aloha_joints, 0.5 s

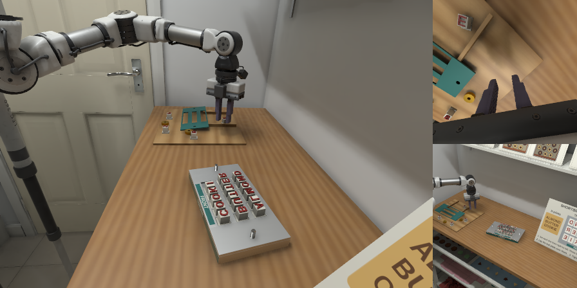R joints -47 106 95 92 74 84 -88, 787 13 77, 0 0 -100, 71 -70 0, 26. Torso joints 628. Base. Camera 571 -640 329, 26 85 -45, 96 -26 5
[-0.829, 1.851, 1.662, 1.605, 1.297, 1.474, -1.540, 0.24, 0.628, 0.000, 0.000, 0.000]

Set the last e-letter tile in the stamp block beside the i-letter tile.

[-0.868, 1.858, 1.774, 1.385, 1.257, 1.427, -2.211, 0.24, 0.628, 0.000, 0.000, 0.000]
